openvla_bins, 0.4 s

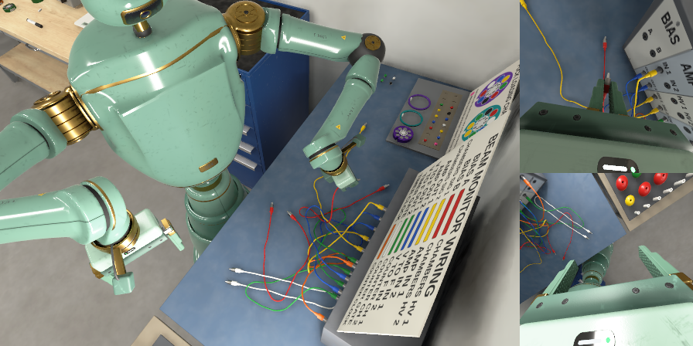R -204 165 630, 11 56 82, -83 51 -23, 110. L 262 21 969, 54 35 76, 28 78 -56, 11. Base. Camera 993, -11 -56 -82

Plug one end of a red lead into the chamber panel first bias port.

128 128 128 128 128 128 255 127 147 102 135 162 178 13 128 128 128
